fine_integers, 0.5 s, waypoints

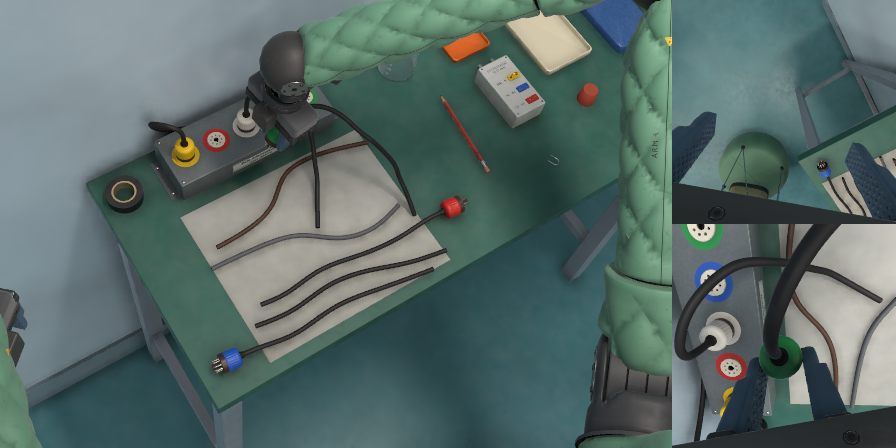R 662 -536 145, 9 -4 -99, -81 58 -10, 30. L 876 -32 318, 0 0 -100, 0 -100 0, 110. Camera 504 235 1424, 2 -45 -89, -97 -22 9
66199,-53592,14486,-14077,27343,-1210,3035,87578,-3167,31839,-31408,-16,21,11000

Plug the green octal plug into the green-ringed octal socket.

64159,-65449,12720,-12719,33554,-3224,46,87571,-3466,31823,-31390,-14,34,11000
